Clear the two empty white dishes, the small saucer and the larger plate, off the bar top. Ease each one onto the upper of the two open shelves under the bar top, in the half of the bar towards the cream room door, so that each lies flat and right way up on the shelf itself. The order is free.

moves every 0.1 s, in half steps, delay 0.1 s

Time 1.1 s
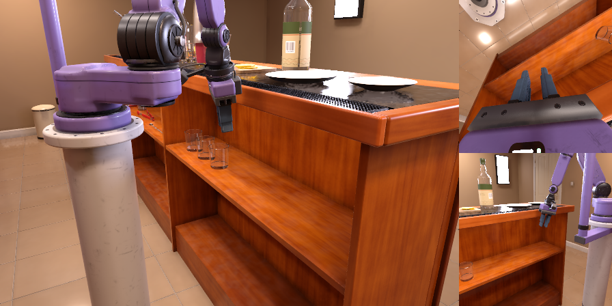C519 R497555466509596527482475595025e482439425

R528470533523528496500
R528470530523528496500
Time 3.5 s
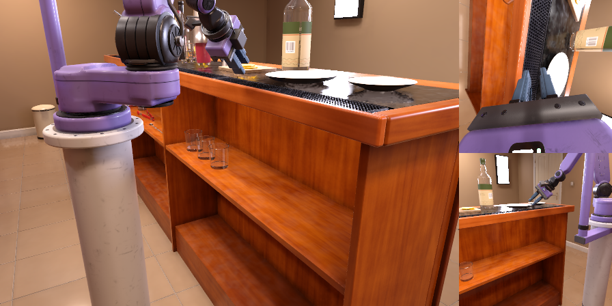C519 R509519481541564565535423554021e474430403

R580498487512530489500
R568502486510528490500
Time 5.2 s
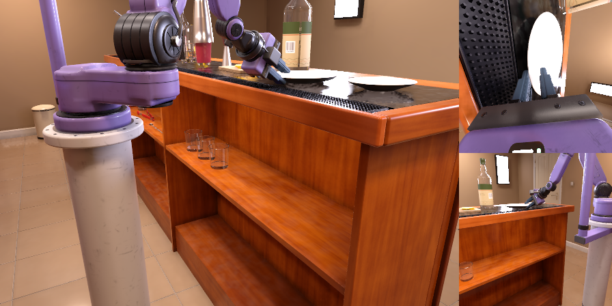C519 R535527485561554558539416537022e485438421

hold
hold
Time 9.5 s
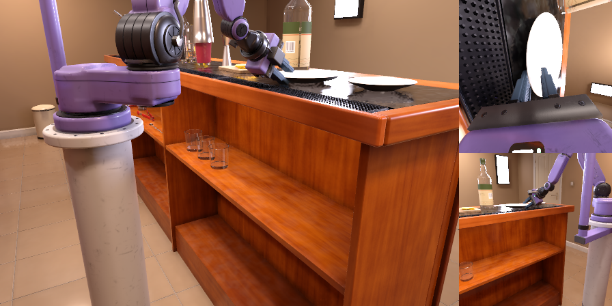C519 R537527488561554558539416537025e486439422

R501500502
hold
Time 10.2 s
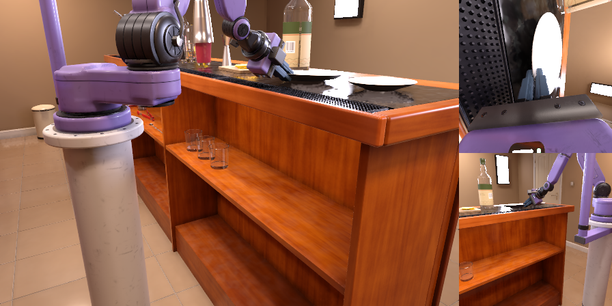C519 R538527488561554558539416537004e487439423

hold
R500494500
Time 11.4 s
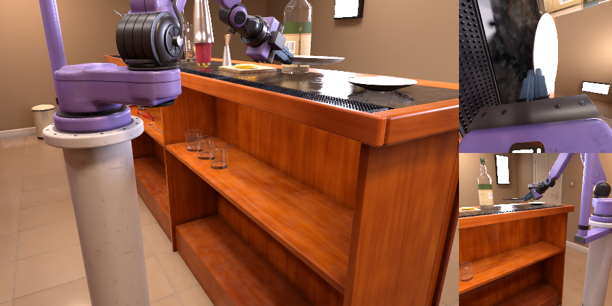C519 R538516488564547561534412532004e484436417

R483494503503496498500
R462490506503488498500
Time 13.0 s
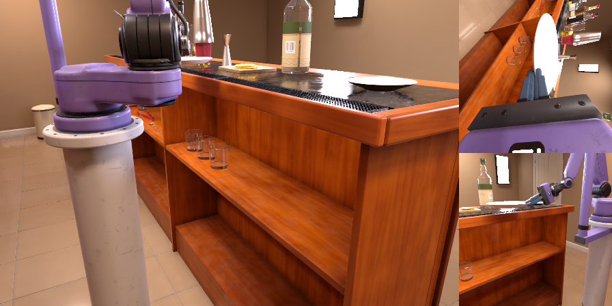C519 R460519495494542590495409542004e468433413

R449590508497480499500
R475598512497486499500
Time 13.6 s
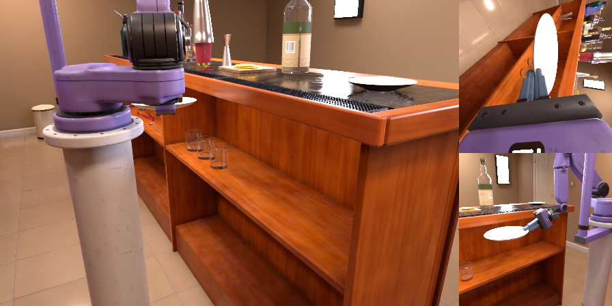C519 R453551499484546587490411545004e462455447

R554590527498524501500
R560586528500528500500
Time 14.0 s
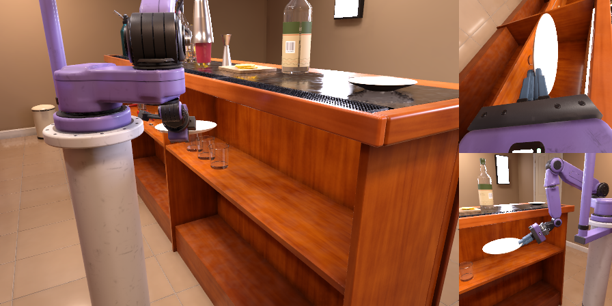C519 R465571505501548587499413548004e463474460

R573576532503534501500
R575574531503534501500
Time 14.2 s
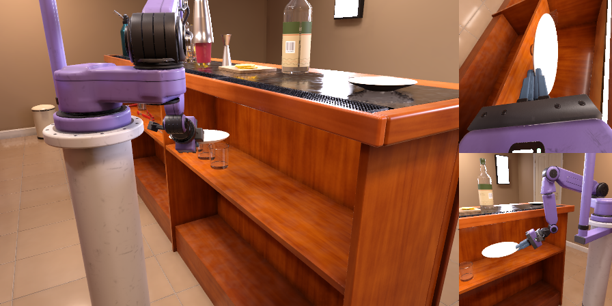C519 R473580509512549586505413549004e465483464

R578572532502532499500
R578570532502530499500
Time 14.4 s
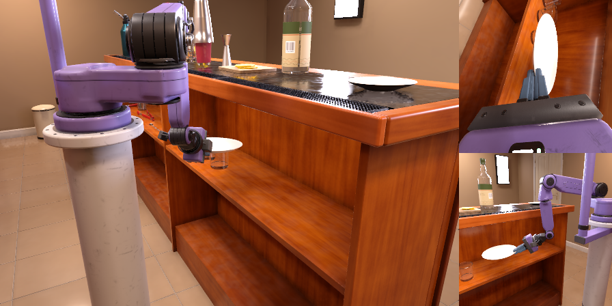C519 R481589512523549584511413547004e467492466

R575570531503526501500
R575570531503524501500
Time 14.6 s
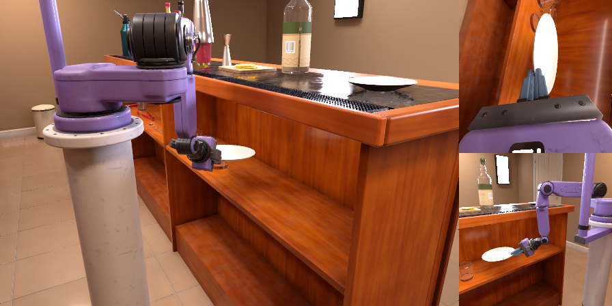C519 R489597516532549581516413546004e470500468

R572570530503520501500
R564566528502516499500
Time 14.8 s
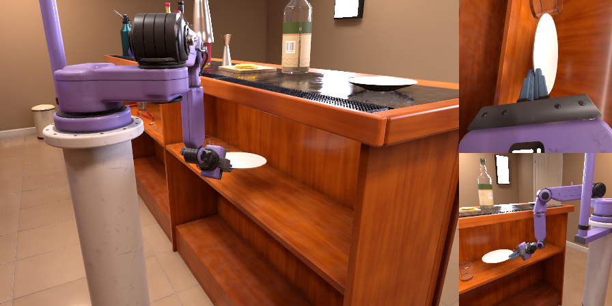C519 R498605519539549578521413544004e474508469

R548558519502510499500
R529548514502506499500
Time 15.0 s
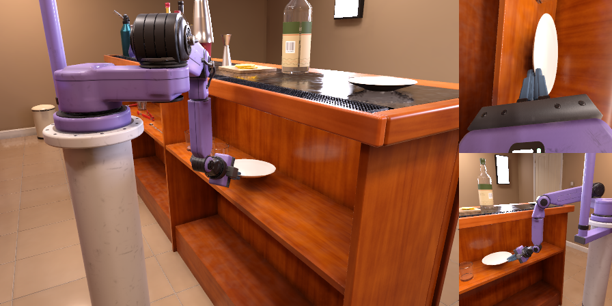C519 R504613522543549576523413543004e478517470

R514536508
R502524503
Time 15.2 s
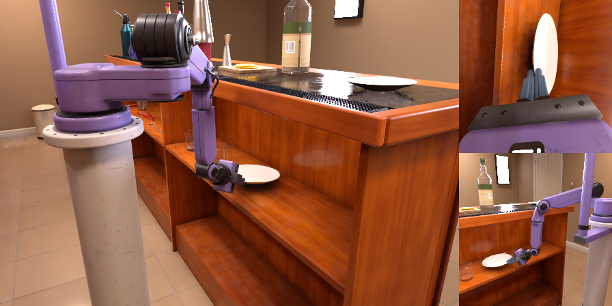C519 R507618523544549575524413543004e480523469

R500512500
R501506502501500502520
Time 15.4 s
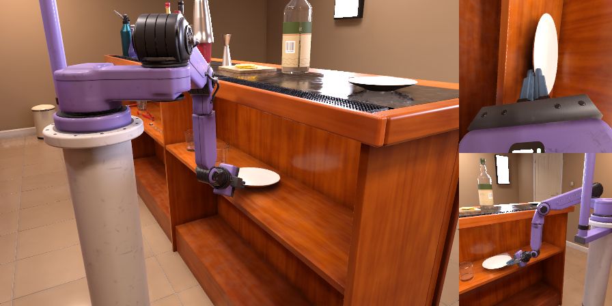C519 R507621523544549575524413543004e480526469

hold
hold
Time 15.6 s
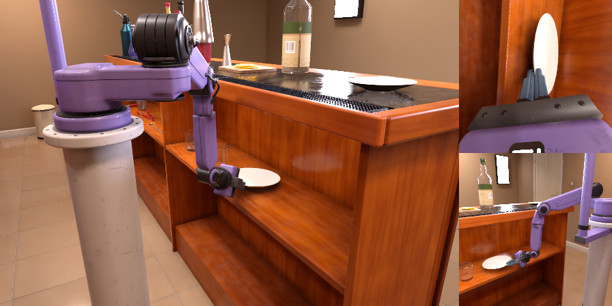C519 R507621523544549575525413543004e481527469

hold
hold
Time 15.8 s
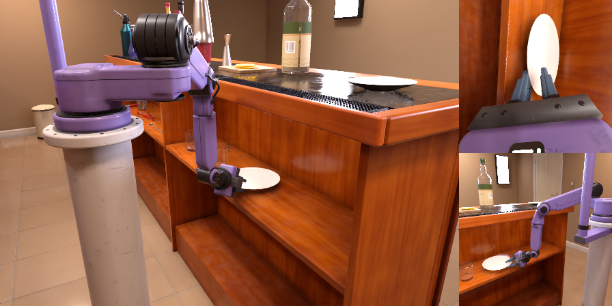C519 R507621523544549575525413543024e481527469

hold
R497500495
R493498488
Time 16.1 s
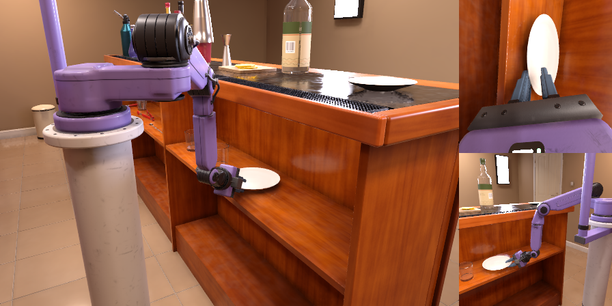C519 R507621523544549575524413542024e481527469

R487494477e491490492
R483486470
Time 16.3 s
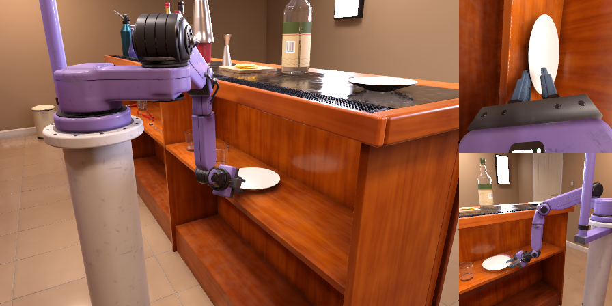C519 R506621521544549575524413542024e480526469

R479468464
R478450457500504500500
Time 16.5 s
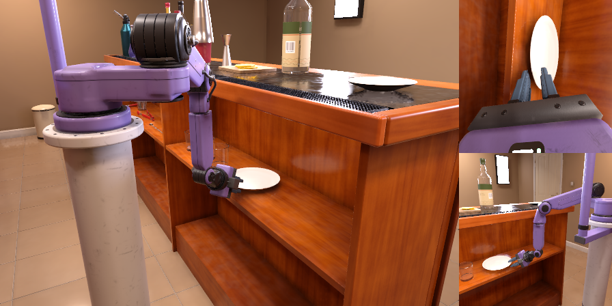C519 R504619517544549575525413542024e479525468

R480432454500508500500
R482418453500512500500
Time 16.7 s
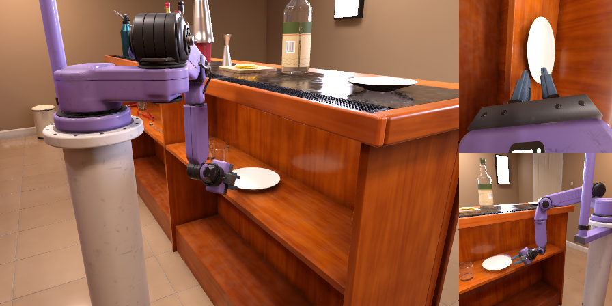C519 R501612512545549575525413542024e476519468

R484410452500514500500
R485408449500518500500
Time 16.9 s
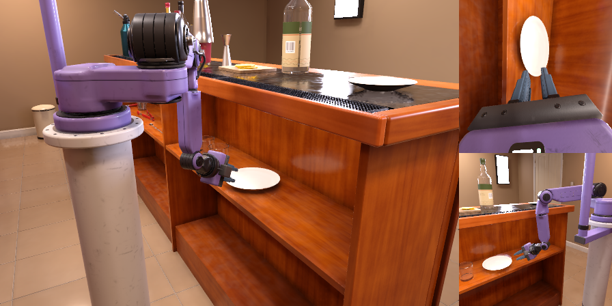C519 R499603507548549572527413541024e473510468

R486410448498520501500
R488408447498522501500
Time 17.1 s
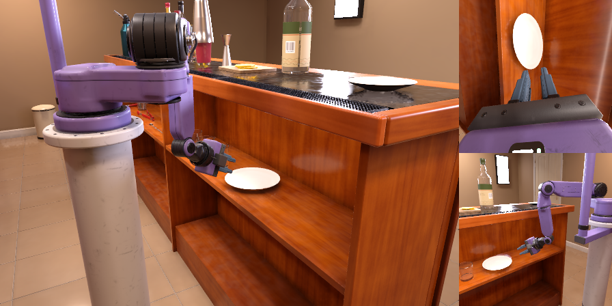C519 R498593501553550569531413539024e468500468

R490408446498524501500
R490408446498526501500e452408481
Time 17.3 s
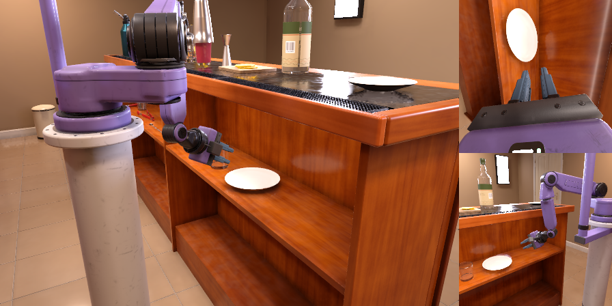C519 R496583495558551564534414537024e463489466

R492410445498528501500e454408480
R494408446500530500500e462406469
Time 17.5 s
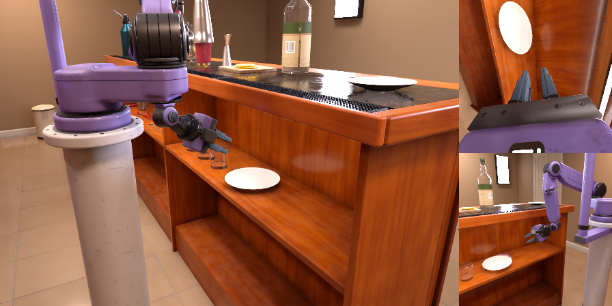C519 R495573489563552558538414535024e459479464

R499408445500530500500
R501408444500530500500
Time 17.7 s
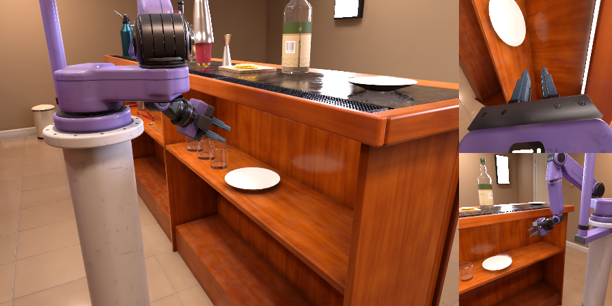C519 R495563483569552550542414530024e454469460

R507408443500532500500
R511408443499532498500
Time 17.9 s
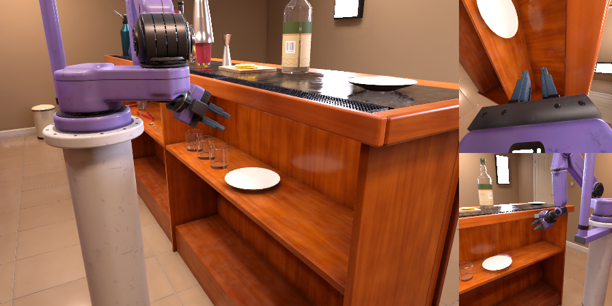C519 R495552477574552543545414525024e453458454

R519410445501530497500
R529412446501528497500e541432406
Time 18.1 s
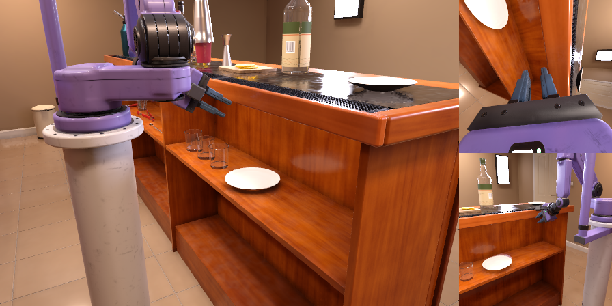C519 R496542471579552534548414520024e454448446

R544418447501526497500e550444398
R556426452501522497500e552456401
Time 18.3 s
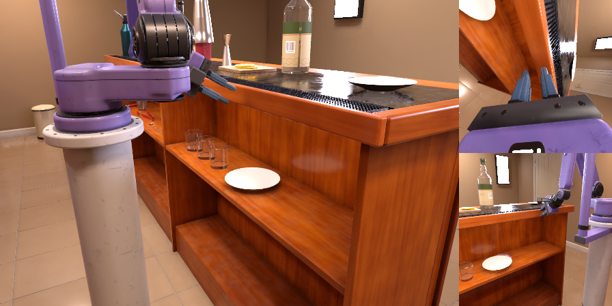C519 R500533465582551526549414515024e458440436

R571436459499516498500e549468408
R584448466500512500500e543478418
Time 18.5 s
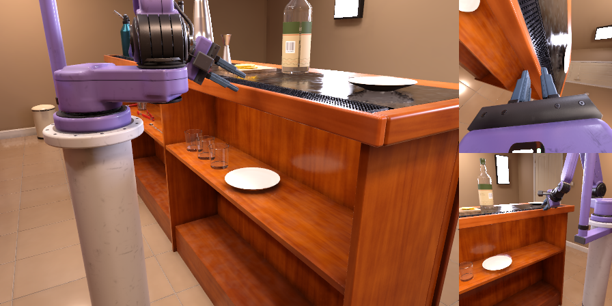C519 R507525460584550520549414511024e464435425

R594464474
R598476481502502499500
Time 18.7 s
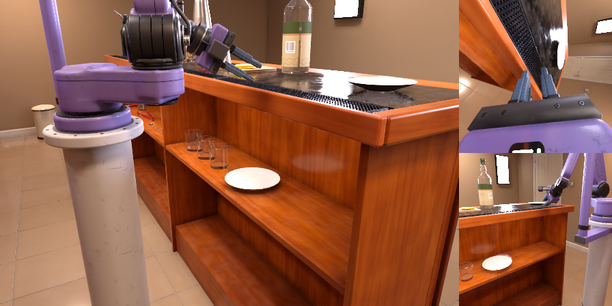C519 R517520456585551516550414509024e469433416

R603484487
R605492491
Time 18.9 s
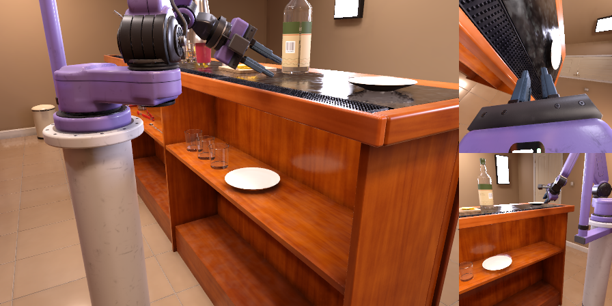C519 R528518454585551516550414509024e473432411

R604500493501502497500
R604504496500504496500
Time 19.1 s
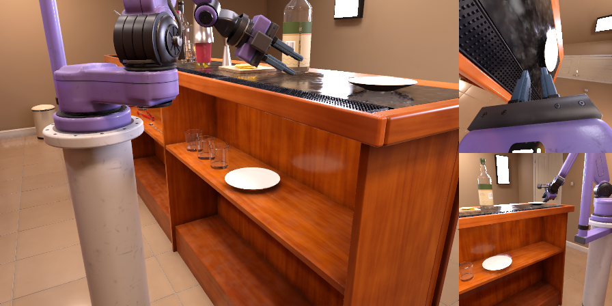C519 R540517453585550516550414508024e477432409

R600506498500504496500e553514528
R594508499501504495500
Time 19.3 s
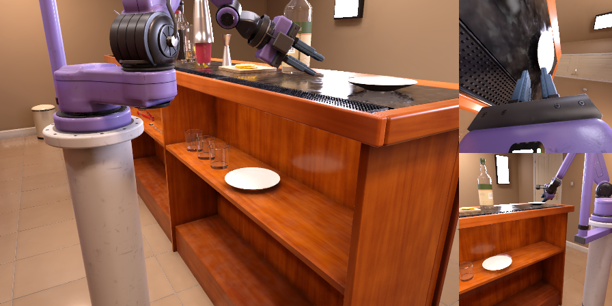C519 R551518453586549514548413508024e481434411

R571506503502504496500
R547506501
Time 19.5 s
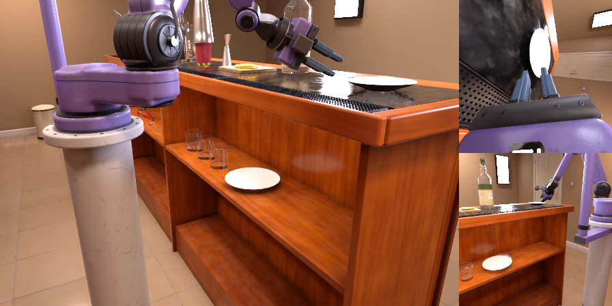C519 R561518452587547513547412507024e487436414

R523504503501502497500
hold
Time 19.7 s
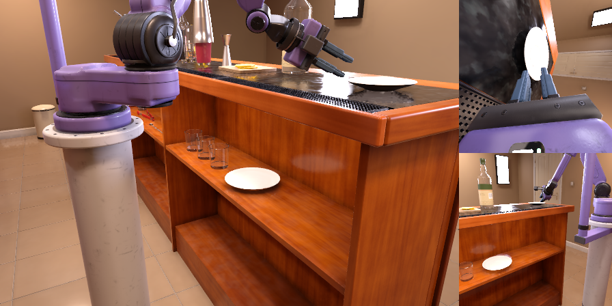C519 R565519452588547512546412506024e490437415

hold
hold
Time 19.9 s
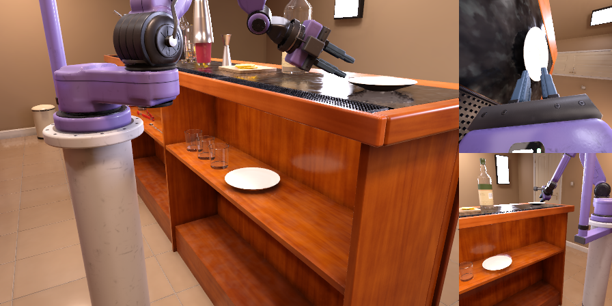C519 R565519453588546512546411506024e491437415

hold
R505508501
R512518505
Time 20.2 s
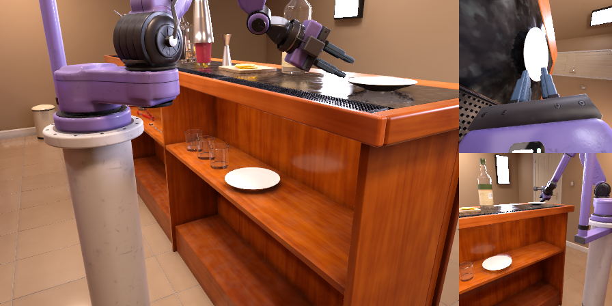C519 R565519453588546512546411506024e491437416

R520528507
R526532508
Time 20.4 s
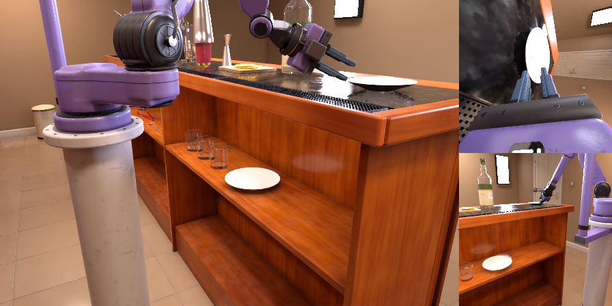C519 R567522453588546512546411506024e492439417

R525524507
R524514505
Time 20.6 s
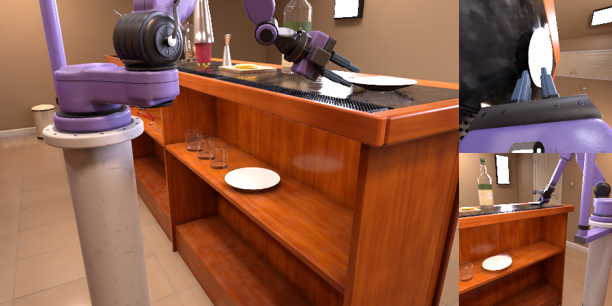C519 R570525454588546512546411506024e496441420

R525506504
R523502503
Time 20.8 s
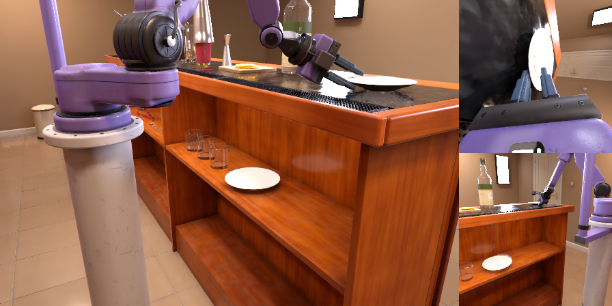C519 R572526455588546512546411506024e498443421

R518500504
R514500501
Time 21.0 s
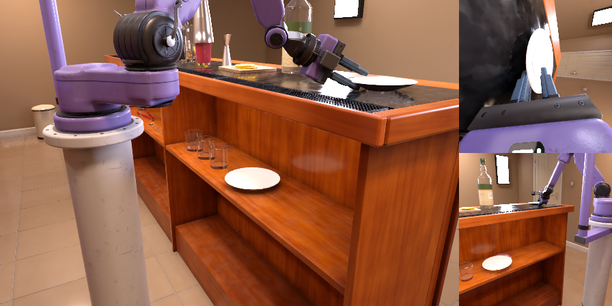C519 R575526455588546512546411506024e499444421

hold
R501500502
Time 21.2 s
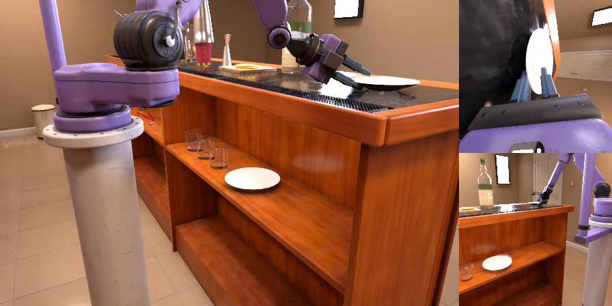C519 R576526455588546512546411506024e500444421

R500500500500500500476
R500500500
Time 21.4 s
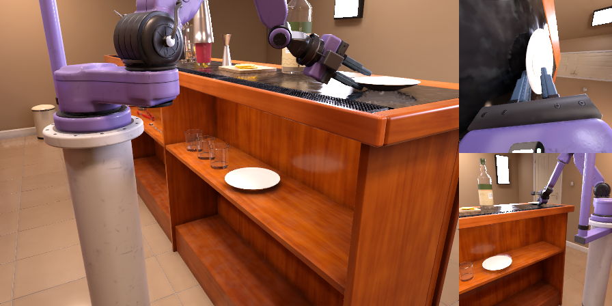C519 R576526455588546512546411506024e500444421

hold
hold
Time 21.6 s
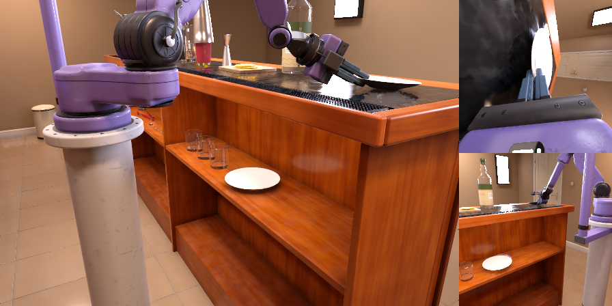C519 R576526455588546512546411506003e500444421

R500498500
R500490500
